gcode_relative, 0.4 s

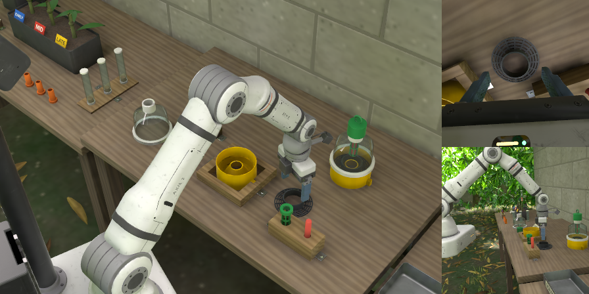R 610 164 74, 0 1 -100, 0 -100 -1, 86. Camera -85 -791 1371, 32 64 -70, 88 -48 -4

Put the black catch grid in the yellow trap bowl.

G91 G1 X-0.8 Y0.2 Z-13.8
